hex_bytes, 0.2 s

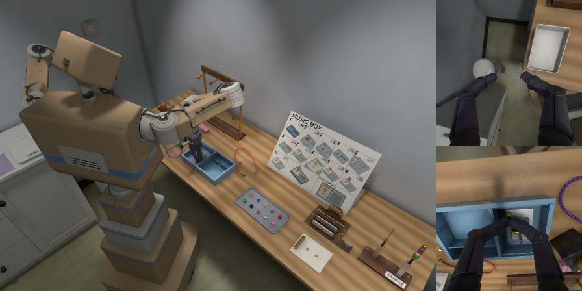R -148 1011 993, 0 100 0, -61 0 79, 0, tips 0 -7 145, 0 6 145. L -631 916 1377, 8 95 31, 83 10 -54, 44, tips 0 30 146, 0 -30 146. Base. Camera 1069, -3 69 73, 100 4 0

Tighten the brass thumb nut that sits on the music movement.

8007F97FE7F97F9266FE98007AC81980086482F800800800800800800A7A800800800800800800800800800
